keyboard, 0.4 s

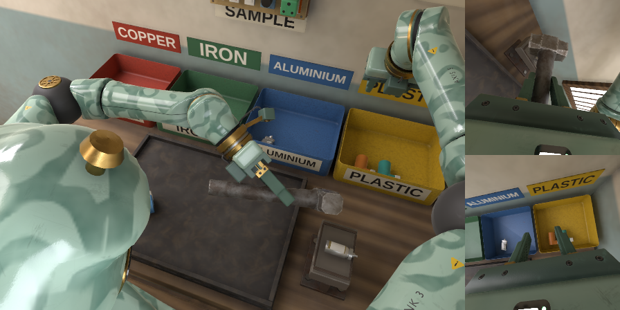R 318 458 569, 16 86 48, 96 -1 -30, 48. L 98 537 354, 68 52 -52, 6 -75 -66, 30. Base. Camera 711, 0 76 65, 100 0 0

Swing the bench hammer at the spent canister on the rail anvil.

L> a5 f25 w17 i12 q10 j3 x29
